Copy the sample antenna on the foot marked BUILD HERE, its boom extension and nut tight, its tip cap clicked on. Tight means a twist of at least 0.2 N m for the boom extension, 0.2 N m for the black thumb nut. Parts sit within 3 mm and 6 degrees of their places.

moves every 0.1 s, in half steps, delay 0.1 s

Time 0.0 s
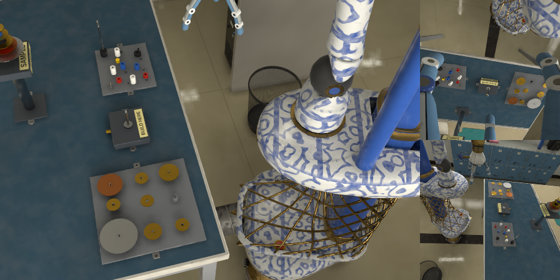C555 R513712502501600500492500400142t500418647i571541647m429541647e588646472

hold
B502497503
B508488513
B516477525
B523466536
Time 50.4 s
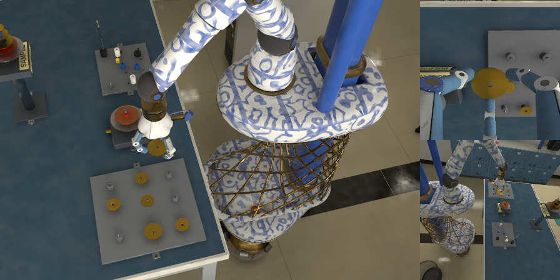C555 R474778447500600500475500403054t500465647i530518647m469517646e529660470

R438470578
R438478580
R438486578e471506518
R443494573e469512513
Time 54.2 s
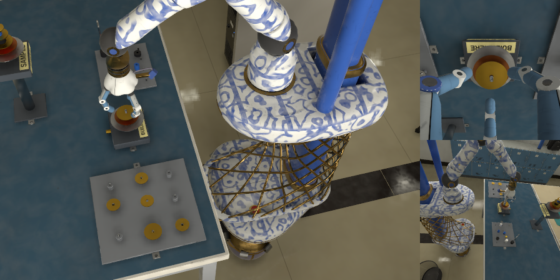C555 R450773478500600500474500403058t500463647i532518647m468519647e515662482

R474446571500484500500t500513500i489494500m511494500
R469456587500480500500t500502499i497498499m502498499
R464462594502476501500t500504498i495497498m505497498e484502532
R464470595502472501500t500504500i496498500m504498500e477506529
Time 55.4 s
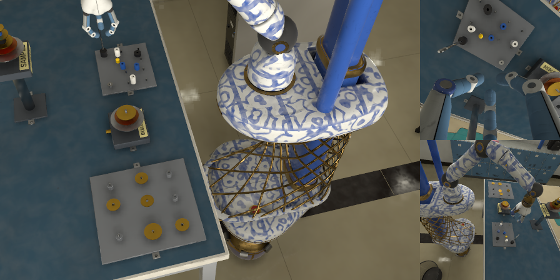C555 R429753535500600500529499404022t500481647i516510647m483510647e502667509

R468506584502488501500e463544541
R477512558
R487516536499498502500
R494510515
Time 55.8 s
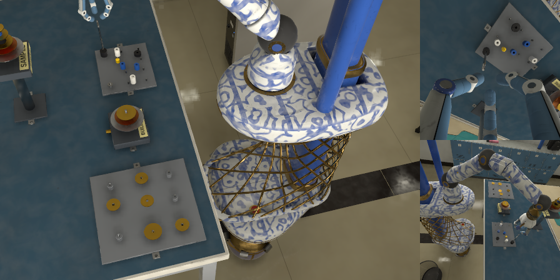C555 R422754553501600500538500408022t500481647i516510647m483510647e494676518

R498502504
hold
hold
R499514502
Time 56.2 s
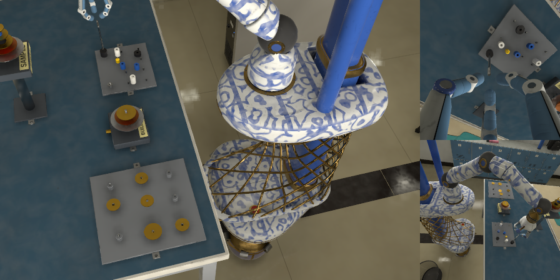C555 R422755554500600500538500408022t500481647i516510647m483510647e493677519

R500532504
R501552503
R502564501
R500574500
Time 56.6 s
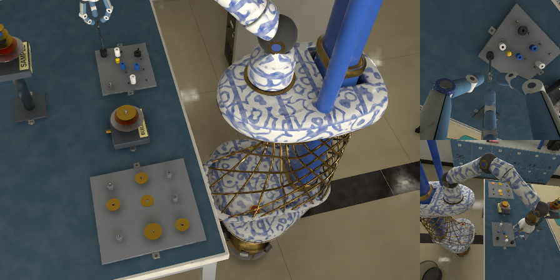C555 R422760555500600500539500408022t500481647i516510647m483510647e492679520

R500578500
R502570501
R502556501502500501500
R500540500
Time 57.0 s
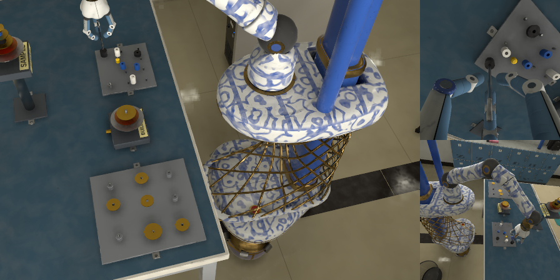C555 R422778555500600499538499408022t500481647i516510647m483510647e489684521

R500526500
R500512500
hold
hold
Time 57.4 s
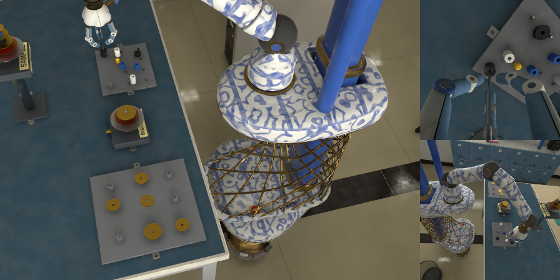C555 R422784555500600500539500408022t500481647i516510647m483510647e487686521

Rt500503500i497498500m503498500
Rt500505500i495497500m504497500
Rt500505500i495497500m505497500
Rt500505500i495497500m505497500
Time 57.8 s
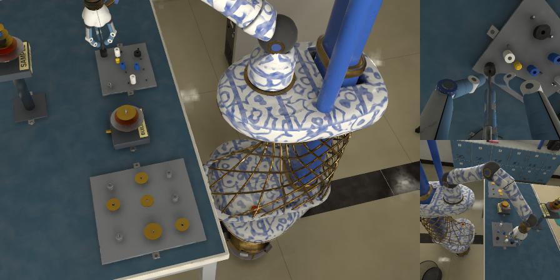C555 R422784555500600500539500408015t500484647i513508647m486508647e487686521

Rt500505500i495497500m505497500
Rt500505500i495497500m505497500
Rt500505500i495496500m505497500
Rt500501500i497498500m505497500
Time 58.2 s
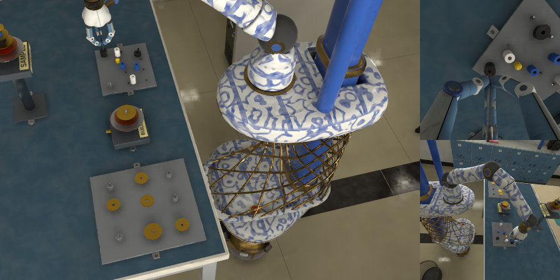C555 R422784555500600500539500408005t500490647i508505647m491505647e487686521

Rt500504497i494496496m506497496
Rt500508495i489494492m510494493
R500498500t500512493i485492489m514492490
R500482500e503494493
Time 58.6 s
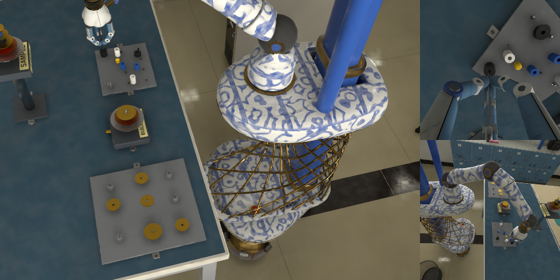C555 R422784555500600500539500408001t500490647i507504647m492504647e487686521

R501462498i487492491m513493491e507486490
R505444487500498500500
R512434472500494500500
R518432453500482500500
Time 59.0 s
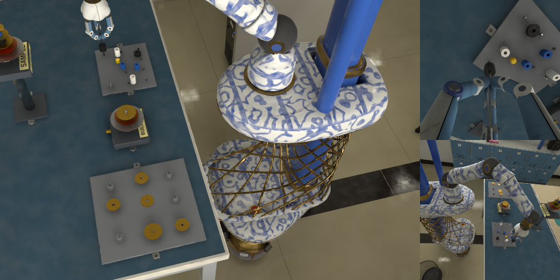C555 R423775553500600500540500408001t500491646i506504646m493504646e489683519

R523436436500472500500
R526446429499466497500
R526456429499464497500
R525464432500464500500
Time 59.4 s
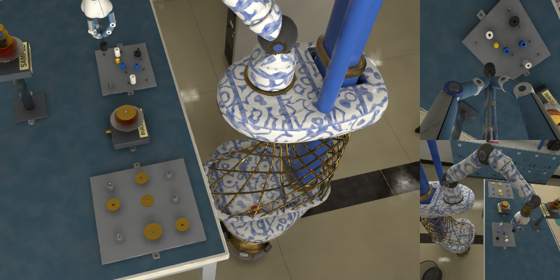C555 R428763539500600500558500419001t500491646i506504646m493504646e498671513

R525470432500464500500
R524474434501464498500
R524476434499462497500
R524478434498462499500e529478478
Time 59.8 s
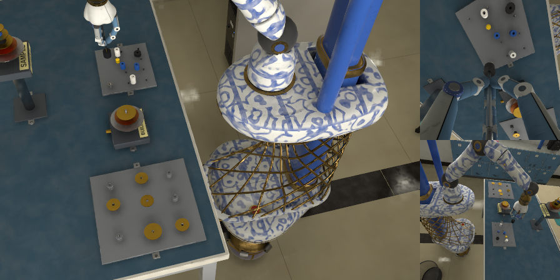C555 R432757527499600501576501435001t500491646i506504646m493504646e506664508

R525480437500464500500
R524482434500464500500
R525484432499464497500
R526486429499464497500
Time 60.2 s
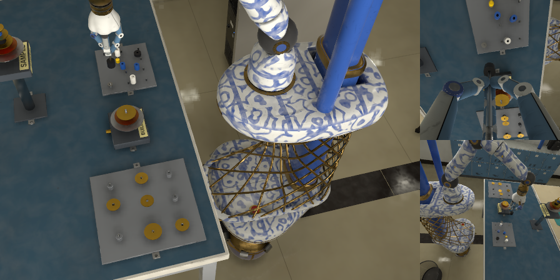C555 R438752510499600500593501462001t500491646i506504646m493504646e513659504

R528486425500464500500
R530486419500464500500
R532488416498464499500
R531494413498470499500i488491492m512492492
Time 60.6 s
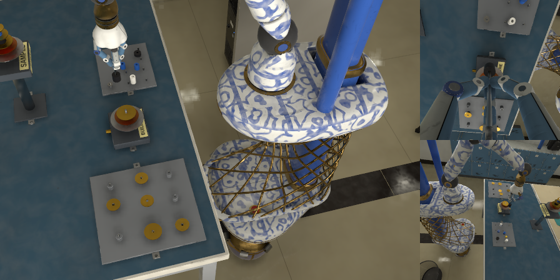C555 R444750496499600500599501486001t500491646i506504646m493504646e519655500

R530500415500480500500
R523508436500490500500
R515512461
R507510483
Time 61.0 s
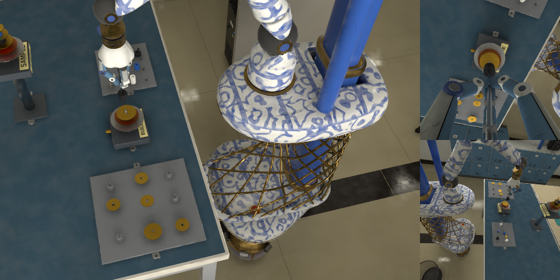C555 R450750478499600501600501502001t500491646i506504646m493504646e522654497

hold
hold
hold
hold
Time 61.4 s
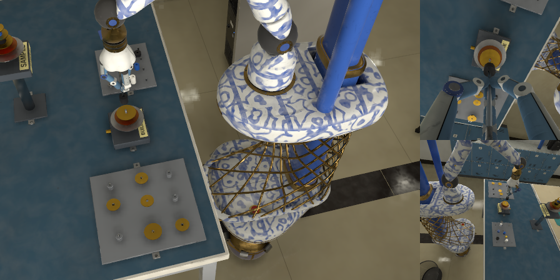C555 R451751476500600500600500502001t500491646i506504646m493504646e522654496

R499514502
R499530502
R499538502
R500536500
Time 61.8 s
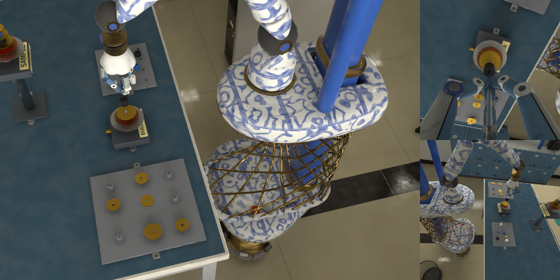C555 R451755477500600500600500502001t500491646i506504646m493504646e521655496

R500526500
R500518500
R500512500
R500510500
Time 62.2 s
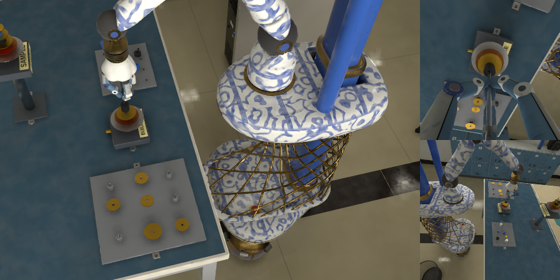C555 R451761477500600500600500502001t500491646i506504646m493504646e518656495

hold
hold
hold
R500502500
R500504500
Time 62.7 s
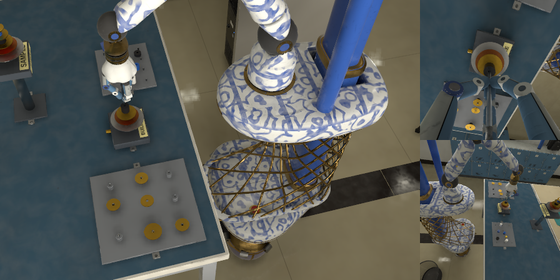C555 R451762477500600500600500502001t500491646i506504646m493504646e518657495

R500506500
R500504500500508500500
R498502499500546500500e501502483
R500500500500586500500
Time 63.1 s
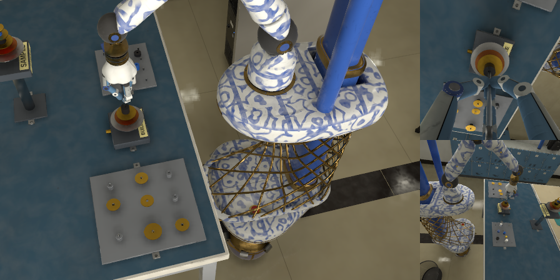C555 R451763476500600500600500500001t500491646i506504646m492504646e517657495

R500500500498606499500
R500500500498610499500
R500500500500610500500m511490492
R499500502500610500500
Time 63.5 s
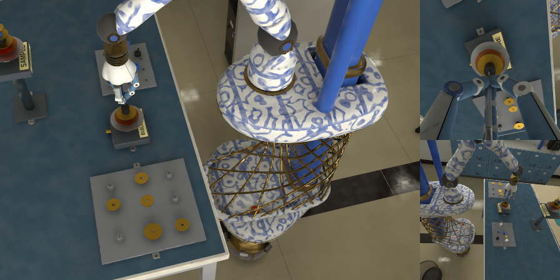C555 R451763476500600500574500433001t500491646i508502646m494505646e518657490

R499500502498610499500i485496492m509488492e505506474
R500500500498610499500
R500498500500610500500t500510495i484497492m508485492
R500500500501608498500
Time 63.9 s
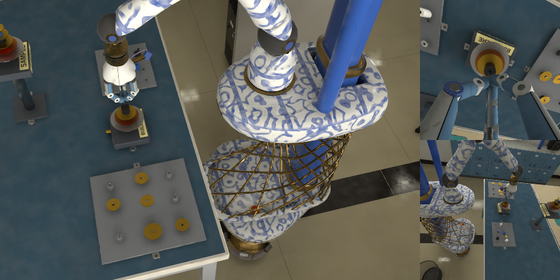C555 R450763476500600500501500400001t500492646i508501646m495507646e520658485

R500500500498610499500i484498492
R499498502498610499500
R499500502500610500500i484499492m508485492
R500500500500610500500e507510468
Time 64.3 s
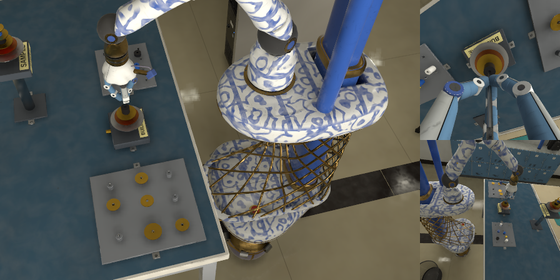C555 R450763476500600500427500432000t500492646i508501646m494506646e520659481

R502500501500610500500i484500492m507484492
R501500503498610499500
R501500503498610499500
R502500501500610500500e507514464
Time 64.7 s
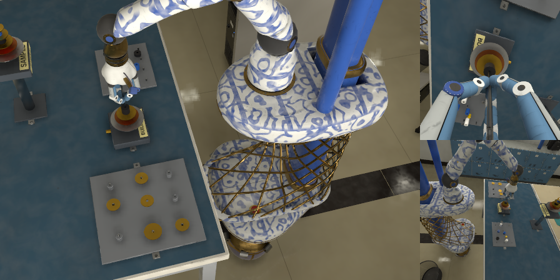C555 R450763476500600500400500508000t500491646i507502647m494506646e522661475

R502500501500610500500
R502500501500610500500t501510494i483500491
R502500501498610499500
R500500500498610499500e504522460
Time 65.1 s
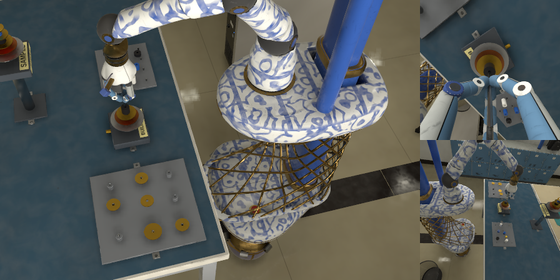C555 R450763476500600500439500579001t500491646i507502647m492504646e523664467

R501500503500610500500t501509496m511495494
R503500503500610500500i485497492m514502494
R505498504498610499500
R505500504499610497500i485497492e503532462
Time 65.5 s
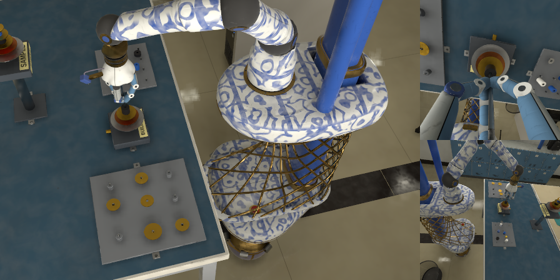C555 R450764476499600500517500598000t500494645i506503646m491496645e524669459

R507500503501610498500m514500493
R506500502501604498500t500505497i489497494m510498495
R506500502498578499500t500502499i496500498m503499498
R506500501498550499500t500499500i500502500m499500500
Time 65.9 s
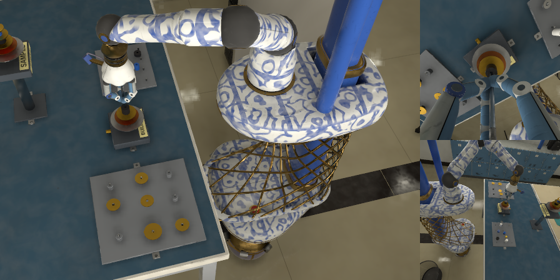C555 R450763476500600500584500555000t500494645i507501646m492498645e524676452

R506500501501524498500t500499500i500503500m499500500
R504502500501506498500t500499500i500504500m499501500
Rt500499499i500504499m499501499
Rt500496500i503506500m498504500
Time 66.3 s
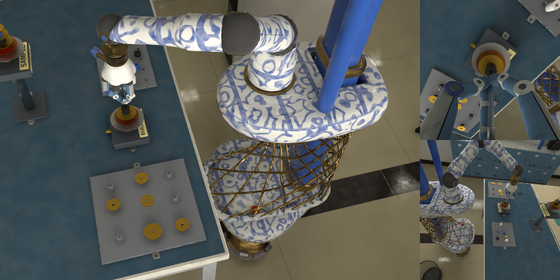C555 R450763476500600500594500534004t500492646i510501647m489498646e524678450

R502500501t500494500i504506499m498505500
R502500501500496500500t500493501i504505500m499507501
R500500500500462500500t500496501i502502501m500506501e499492506
R500500500500418500500t500499501
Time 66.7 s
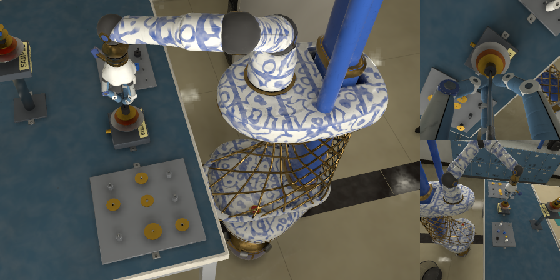C555 R451764476500600500594500535013t500486646i513507646m486503646e524678450

R499500502502396501500
R501498503502390501500
R500498500500390500500
R500500500500390500500e497476533
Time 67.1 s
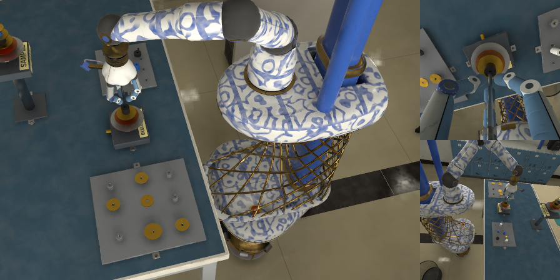C555 R451764476500600500557500582015t500485647i514508647m487507646e524672456

R500500500502390501500
R500500500502390501500
R499498502500388500500m500501500
R499498502500390500500
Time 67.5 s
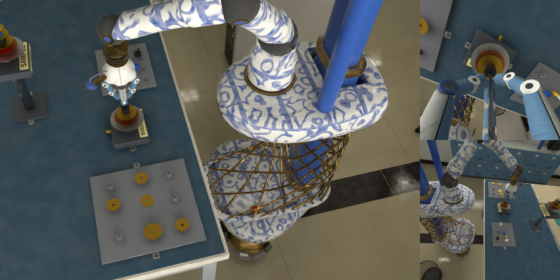C555 R451764476500600500468500595015t500485647i514508647m487507646e523666464

R500498500500390500500e496484531
R502500501500390500500
R500500500502390501500
R500500500502390501500
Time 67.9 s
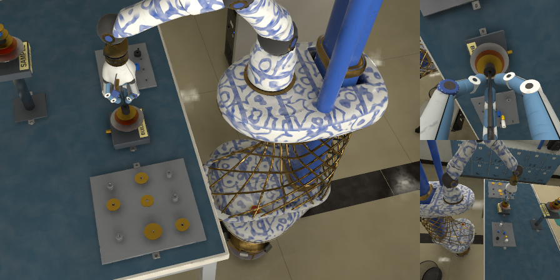C555 R451764476500600500408500539015t500485647i514508647m487508646e522662472

R500500500500390500500
R500500500500388500500
R501500503503390499500e495494522
R502498501502390501500
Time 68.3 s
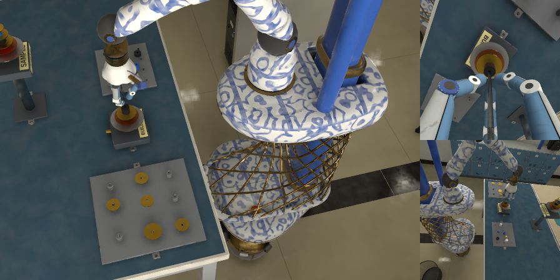C555 R450764476500600500409500458015t500485647i514508647m487508646e521660479

R500500500500390500500
R499500502500390500500
R500500500500390500500
R501500498502390501500e496498516
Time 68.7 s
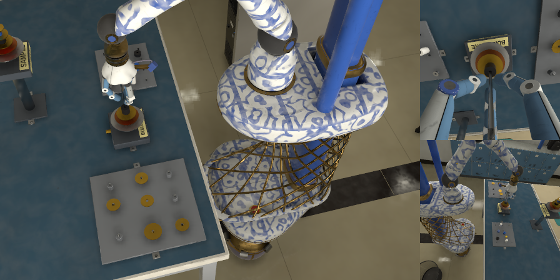C555 R450764477500600500471500404015t500485647i514508647m487508646e519658484

R500498500502390501500
R500498500500390500500
R499500502500390500500
R500500500502388501500t500502500i498499500m501499500
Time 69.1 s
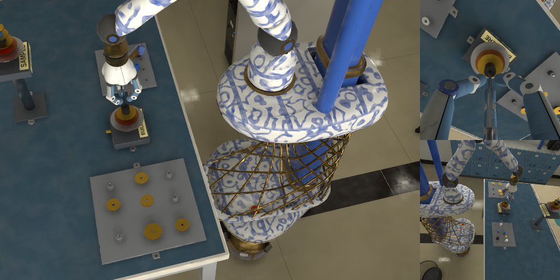C555 R450763476500600500551500414015t500485647i514508647m487508646e518658489

R501500498502390501500t500506500i495497500m504497500
R502500501500392500500
R501500503500414500500t500506500i495497500m504498500e498500510
R502500501500444500500i495497500m504498500
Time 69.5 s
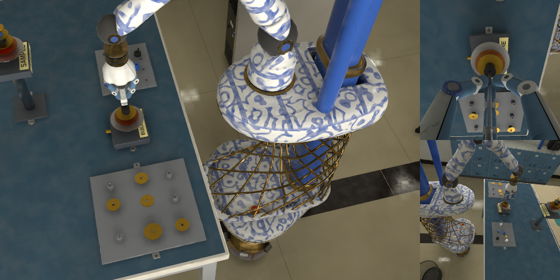C555 R451764476500600500595500470009t500488647i511507647m489506647e517657494

R503500499500472500500t500500499i495497500m501500500
Rt500504498i497498498m503498499
Rt500509495i493496494m508496495
Rt500511495i492495494m510494494
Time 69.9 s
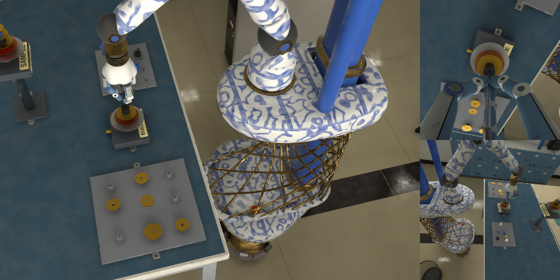C555 R451764477500600500600500506002t500490647i507504647m492505647e517657494

R500500500500502500500t500511494i491494493m510494493
R500498500500538500500t500512494i489494493m511493493
R500498500498582499500t500512494i489493493m512492492
R503498499498604499500t500512494m512491492
R502498501500610500500i488494493m511490492
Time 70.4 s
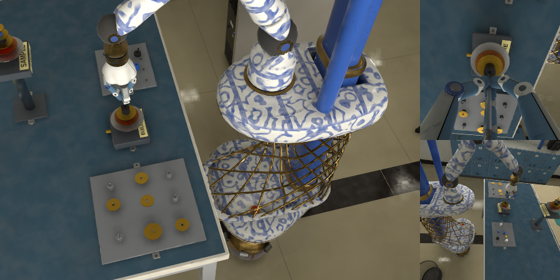C555 R451764477500600500597500476001t500491647i507503646m493506646e517657493

R500498500500610500500
R500498500500610500500m510488492
R500498500500610500500e505504472
R500498500498610499500
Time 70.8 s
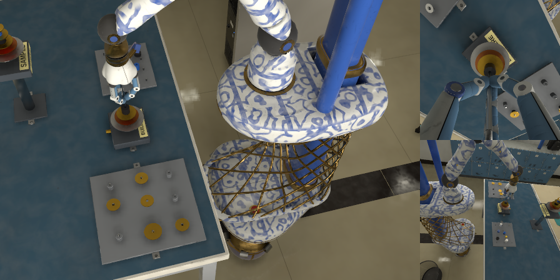C555 R451764476500600500548500412001t500492647i507502646m494507646e519658489

R500498500498610499500t500512494i486497493m508486492
R500498500498612499500
R500498500500612500500
R502498501500610500500i485498493m508485492e506506470
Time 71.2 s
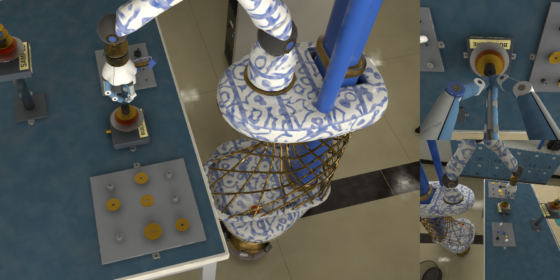C555 R451764476500600500467500406000t500492647i507501646m494507646e520658484

R499498502498610499500
R499498502498612499500i485499492m508483491
R501500503500612500500
R501500503500610500500
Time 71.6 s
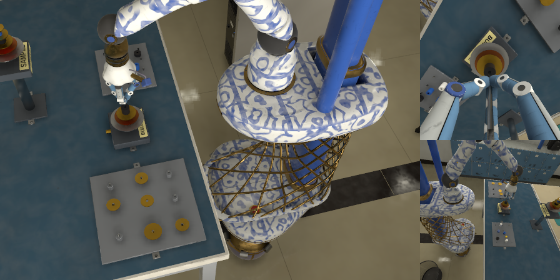C555 R451764476500600500408500461000t500492647i507502647m494507646e521660478

R501498503498610499500e506514466
R501498503498610499500
R502500501500612500500
R501500503500610500500
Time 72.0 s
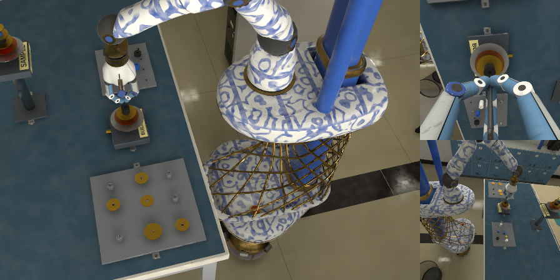C555 R450764476500600500410500543000t500492647i507503646m493506646e522663471

R501498503500610500500t501512493i485499492m508483491
R504498502498612499500
R504500502498610499500e506524461
R504500502498610499500
